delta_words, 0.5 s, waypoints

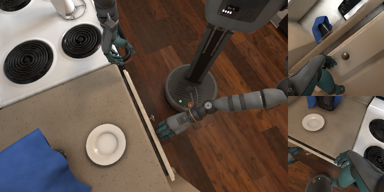R -96 556 352, 57 82 -7, -78 51 -36, 46, tips 15 16 125, 21 77 125, 4 77 126, -13 78 121, -28 80 109. L 56 786 122, -39 91 -17, 83 42 36, 70, tips 15 -4 124, 21 -89 126, 4 -90 125, -13 -90 122, -27 -90 109. Camera 845, -5 94 33, 100 5 0

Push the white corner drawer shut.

R right 0 open 1t500500500i500500500r500501500l500500500 L left 33 near 15 tipaway 0 open 2t500500500i500499500m500496500r500500500l500499500
